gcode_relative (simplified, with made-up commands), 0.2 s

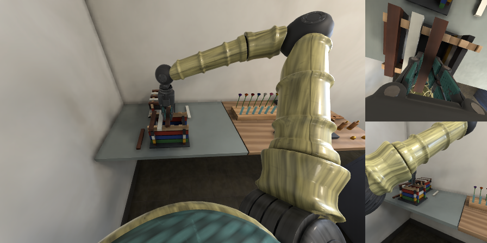R 654 -204 193, 1 2 -100, -39 -92 -2, 24. Base. Head -26 41. Camera 126 -38 624, 68 -33 -66, -44 -90 0

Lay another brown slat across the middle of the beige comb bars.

G91 G1 X0.5 Y0.9 Z-2.2 A0.0 B0.0 C0.0 S15.7
